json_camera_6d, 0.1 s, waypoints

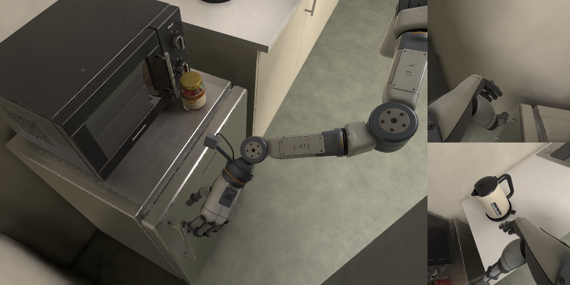R 186 -608 957, -55 79 27, -27 -48 84, 96, tips 15 -12 123, 21 106 124, 4 106 125, -13 107 122, -28 104 102. L -59 166 728, -65 37 66, 10 -83 55, 37, tips 15 -21 124, 21 -73 125, 4 -73 125, -12 -74 122, -27 -76 109. Camera 1608, -7 -56 -83
{"right": {"position": [0.186, -0.608, 0.957], "rotation": [-0.787, -0.392, -0.476, -0.269, -0.475, 0.838], "gripper": 0.096, "thumb": [0.015, -0.012, 0.123], "index": [0.021, 0.106, 0.124], "middle": [0.004, 0.106, 0.125], "ring": [-0.013, 0.107, 0.122], "little": [-0.028, 0.104, 0.102]}, "left": {"position": [-0.059, 0.166, 0.728], "rotation": [-0.751, -0.426, -0.504, 0.098, -0.828, 0.552], "gripper": 0.037, "thumb": [0.015, -0.021, 0.124], "index": [0.021, -0.073, 0.125], "middle": [0.004, -0.073, 0.125], "ring": [-0.012, -0.074, 0.122], "little": [-0.027, -0.076, 0.109]}}

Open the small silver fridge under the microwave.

{"right": {"position": [0.189, -0.585, 0.991], "rotation": [-0.787, -0.392, -0.475, -0.269, -0.475, 0.838], "gripper": 0.096, "thumb": [0.015, -0.012, 0.123], "index": [0.021, 0.106, 0.124], "middle": [0.004, 0.106, 0.125], "ring": [-0.013, 0.107, 0.122], "little": [-0.028, 0.104, 0.102]}, "left": {"position": [-0.056, 0.189, 0.762], "rotation": [-0.751, -0.426, -0.505, 0.098, -0.828, 0.552], "gripper": 0.037, "thumb": [0.015, -0.021, 0.124], "index": [0.021, -0.074, 0.125], "middle": [0.004, -0.073, 0.125], "ring": [-0.012, -0.074, 0.122], "little": [-0.027, -0.075, 0.109]}}
